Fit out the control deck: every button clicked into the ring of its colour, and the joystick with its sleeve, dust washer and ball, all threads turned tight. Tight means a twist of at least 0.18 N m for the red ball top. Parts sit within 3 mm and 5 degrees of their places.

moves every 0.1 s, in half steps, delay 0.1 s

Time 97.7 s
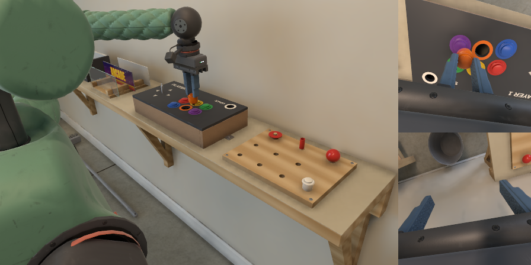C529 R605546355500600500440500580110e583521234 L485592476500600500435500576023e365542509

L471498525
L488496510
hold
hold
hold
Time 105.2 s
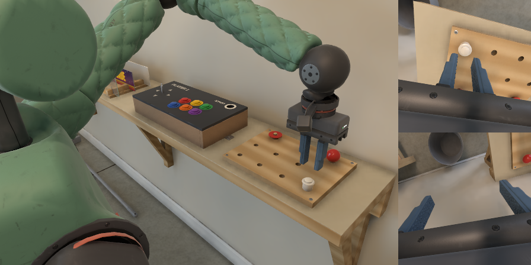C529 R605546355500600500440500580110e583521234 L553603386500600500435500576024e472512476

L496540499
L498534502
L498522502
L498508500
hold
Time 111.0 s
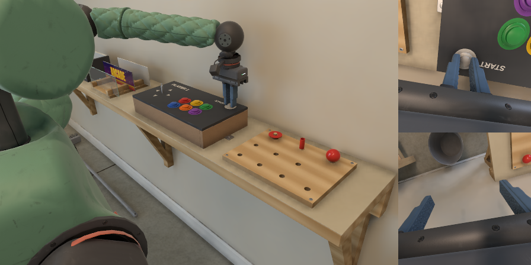C529 R605546355500600500440500580110e583521234 L517604478501600501435500576017e396537512

L498536500
L498532498
L498522498
L498510498
L498500498e508498499
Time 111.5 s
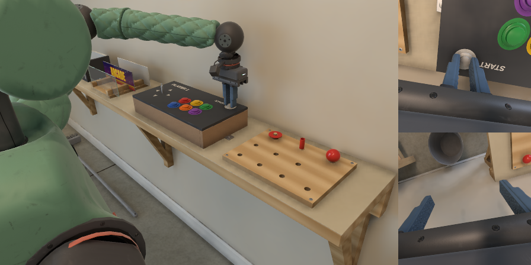C529 R605546355500600500440500580110e583521234 L517604478500600501434499576017e396537512

L498494498e509494497
hold
hold
hold
hold
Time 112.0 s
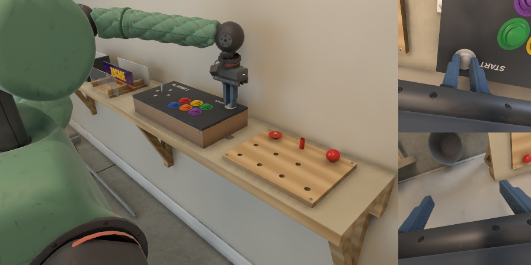C529 R605546355500600500440500580110e583521234 L517604478500600500435500576017e396536512

L498494498500500500510
L498494498500500500507
hold
hold
L500494498
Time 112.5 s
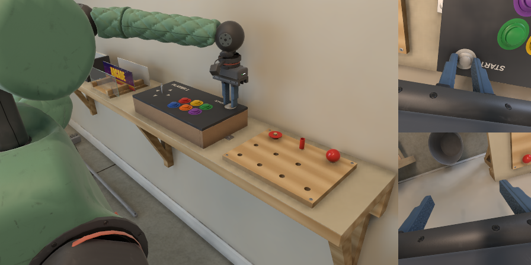C529 R605546355500600500440500580110e583521234 L517604477500600500434500576024e396536512

L505482493
L513468482
L536466458
L558474435500500500504e586468487
L573488421e605468482
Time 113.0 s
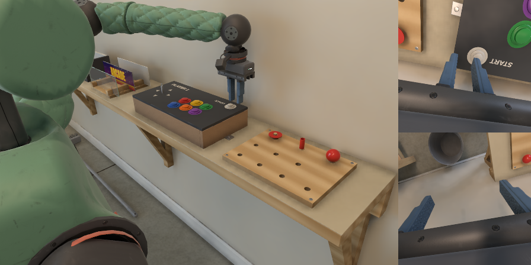C529 R605546355500600500440500580110e583521234 L523598471500600500435500576024e401533511

L576498416e612474477
L576506416e612480475
L573506417e611484471
L576504414e613488467
L573504417e608494464
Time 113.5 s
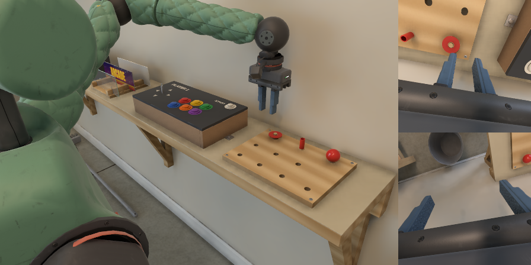C529 R605546355500600500440500580110e583521234 L544599449499600500435499576028e429525504

L571506419e607494460
L568510425e601498459
L551510444
L531512463
L513508484
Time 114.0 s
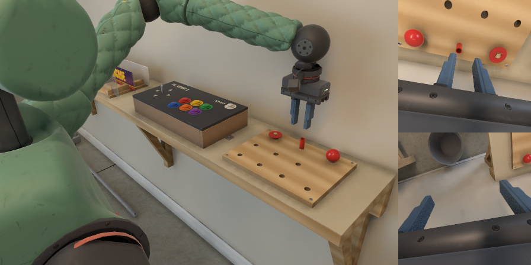C529 R605546354500600500440500580110e583521234 L562602430499600501435499576028e453522494

L501502496
hold
hold
L498510500
L498524500
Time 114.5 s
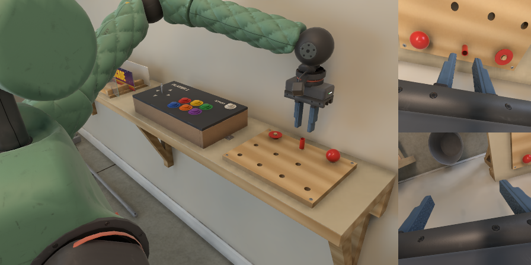C529 R605546355500600500440500580110e583521234 L563603429500600500435500576028e456523493

L498538502
L498540502e518524503
L496536501e516520501
L496524499
L496512499
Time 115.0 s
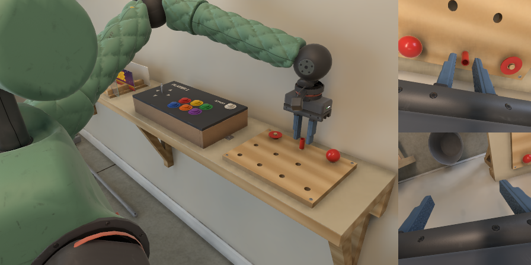C529 R605546355500600500440500580110e583521234 L563613429500600500435500576028e458526494

hold
hold
L498496500500500498481
hold
hold
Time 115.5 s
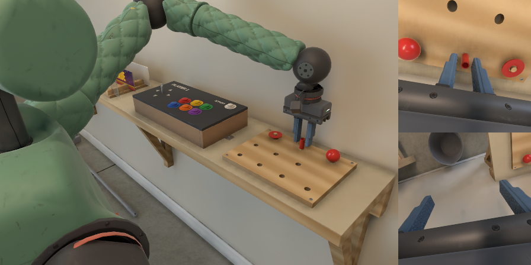C529 R605546355500600500440500580110e583521234 L563614429500600500435500576014e458527494

hold
L498486502
L498468502
L493440503
L489414506e487472494
